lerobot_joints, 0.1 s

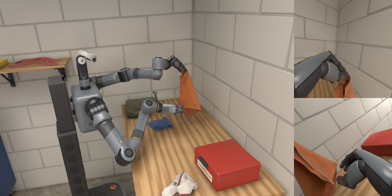R joints 12 45 -25 131 -14 -72 139, 599 -216 221, 84 43 -32, 45 -89 0, 24, tips 17 26 123, 25 67 124, 6 67 124, -14 67 121. L joints 109 4 -65 56 25 -103 130, 669 -158 455, 77 -14 -62, -43 -83 -35, 0, tips 14 -42 124, 23 -45 123, 6 -53 126, -13 -48 121. Torso joints 568. Base. Camera -79 -1425 844, 33 87 -37, 92 -38 -6
{"right_j1.pos": 12.3, "right_j2.pos": 45.1, "right_j3.pos": -24.9, "right_j4.pos": 130.9, "right_j5.pos": -14.4, "right_j6.pos": -71.9, "right_j7.pos": 139.3, "right_grip.pos": 25, "right_thumb_x.pos": 17.2, "right_thumb_y.pos": 26.3, "right_thumb_z.pos": 123.1, "right_index_x.pos": 25.4, "right_index_y.pos": 67.0, "right_index_z.pos": 124.1, "right_middle_x.pos": 5.6, "right_middle_y.pos": 67.0, "right_middle_z.pos": 124.3, "right_ring_x.pos": -14.4, "right_ring_y.pos": 67.3, "right_ring_z.pos": 120.8, "left_j1.pos": 108.9, "left_j2.pos": 3.7, "left_j3.pos": -65.2, "left_j4.pos": 56.0, "left_j5.pos": 24.6, "left_j6.pos": -102.5, "left_j7.pos": 130.5, "left_grip.pos": 0, "left_thumb_x.pos": 13.5, "left_thumb_y.pos": -42.3, "left_thumb_z.pos": 123.7, "left_index_x.pos": 23.3, "left_index_y.pos": -45.2, "left_index_z.pos": 123.1, "left_middle_x.pos": 5.6, "left_middle_y.pos": -53.5, "left_middle_z.pos": 125.9, "left_ring_x.pos": -12.6, "left_ring_y.pos": -47.6, "left_ring_z.pos": 120.9, "t1.pos": 567.7, "forward.pos": 0.0, "left.pos": 0.0, "turn_left.pos": 0.0}

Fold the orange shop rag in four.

{"right_j1.pos": 10.0, "right_j2.pos": 46.5, "right_j3.pos": -23.1, "right_j4.pos": 130.2, "right_j5.pos": -13.0, "right_j6.pos": -66.1, "right_j7.pos": 138.9, "right_grip.pos": 25, "right_thumb_x.pos": 17.3, "right_thumb_y.pos": 26.0, "right_thumb_z.pos": 123.2, "right_index_x.pos": 25.1, "right_index_y.pos": 67.1, "right_index_z.pos": 124.1, "right_middle_x.pos": 5.6, "right_middle_y.pos": 67.2, "right_middle_z.pos": 124.3, "right_ring_x.pos": -14.6, "right_ring_y.pos": 66.9, "right_ring_z.pos": 120.8, "left_j1.pos": 108.9, "left_j2.pos": 3.8, "left_j3.pos": -65.2, "left_j4.pos": 56.0, "left_j5.pos": 24.5, "left_j6.pos": -102.6, "left_j7.pos": 130.5, "left_grip.pos": 0, "left_thumb_x.pos": 23.1, "left_thumb_y.pos": -83.2, "left_thumb_z.pos": 99.9, "left_index_x.pos": 22.0, "left_index_y.pos": -24.7, "left_index_z.pos": 111.5, "left_middle_x.pos": 5.6, "left_middle_y.pos": -37.6, "left_middle_z.pos": 117.7, "left_ring_x.pos": -13.1, "left_ring_y.pos": -47.4, "left_ring_z.pos": 120.9, "t1.pos": 567.7, "forward.pos": 0.0, "left.pos": 0.0, "turn_left.pos": 0.0}
